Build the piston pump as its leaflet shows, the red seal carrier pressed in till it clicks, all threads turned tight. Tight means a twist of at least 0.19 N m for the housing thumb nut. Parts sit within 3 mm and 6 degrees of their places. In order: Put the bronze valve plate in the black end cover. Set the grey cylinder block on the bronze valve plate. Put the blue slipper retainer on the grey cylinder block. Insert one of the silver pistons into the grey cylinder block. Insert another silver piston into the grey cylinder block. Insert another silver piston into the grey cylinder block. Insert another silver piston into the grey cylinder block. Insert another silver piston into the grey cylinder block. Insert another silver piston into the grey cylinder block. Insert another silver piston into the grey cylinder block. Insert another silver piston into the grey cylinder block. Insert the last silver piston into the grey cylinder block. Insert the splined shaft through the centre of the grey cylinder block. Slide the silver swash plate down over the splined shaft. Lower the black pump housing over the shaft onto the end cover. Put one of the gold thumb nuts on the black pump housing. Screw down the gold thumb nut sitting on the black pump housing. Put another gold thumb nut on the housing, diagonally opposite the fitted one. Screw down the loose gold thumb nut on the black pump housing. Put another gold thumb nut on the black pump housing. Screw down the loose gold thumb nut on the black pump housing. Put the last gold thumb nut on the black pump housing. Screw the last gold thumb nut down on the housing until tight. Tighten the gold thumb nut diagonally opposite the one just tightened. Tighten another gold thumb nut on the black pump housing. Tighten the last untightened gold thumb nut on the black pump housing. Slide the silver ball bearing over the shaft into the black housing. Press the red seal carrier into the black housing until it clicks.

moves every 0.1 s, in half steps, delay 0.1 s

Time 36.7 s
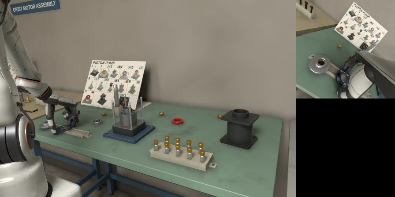C516 R396603504500600501551499586073t521517676i534610678m509613678r486557593l470556584e404472396

R501502498t501510500i499494500m500496500r500500496l501501496
R501490498i499494500r500500496l501501496
R501476498
R504460498t501509499i499493499r500501496l500501497
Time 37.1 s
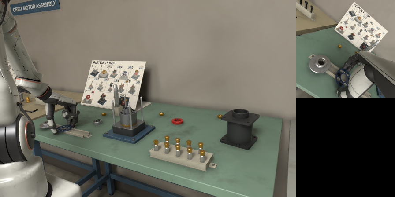C516 R396602504501600501551499586070t521519677i534610679m509611678r486557587l470557579e404472394

R511450497r500501496l500501497
R526438495500502500500
R542430492500506500500r499501496l500501497
R561428487500508500500
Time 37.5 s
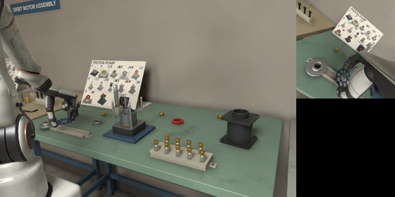C516 R400590503501600501552498586070t521519676i534610678m509611678r486558583l470558575e407471384

R577432483498508499500
R587438482498508499500r500502498l500501498
R592446482500508500500
R597454481500510500500
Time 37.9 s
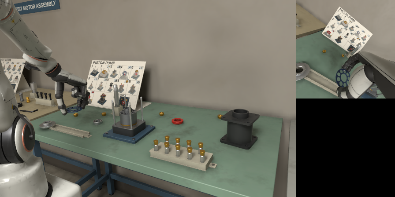C516 R416576500500600501557499582070t521519676i534610678m509611678r486559580l469559573e408472373

R601458478498510499500m500497499r499502499
R600462480499508497500
R600464480499510497500
R601464478499510497500
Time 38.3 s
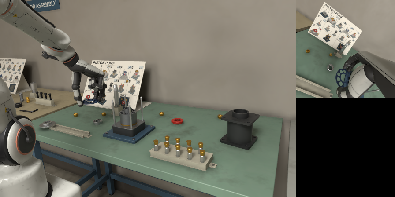C516 R438567495500600501562499579070t521519676i534609678m509610677r485561579l469559572e405472368

R603468479499510497500
R602470481499508497500
R597478481499508497500
R586486481
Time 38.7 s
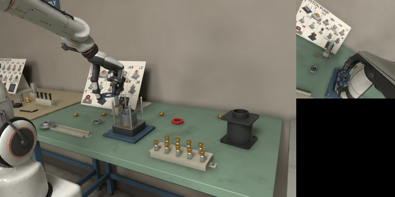C516 R460560491499600501567500575070t521519676i534609678m509610677r485561579l469559572e403472370

R569498485499504497500
R550514490
R529530494
R514544496
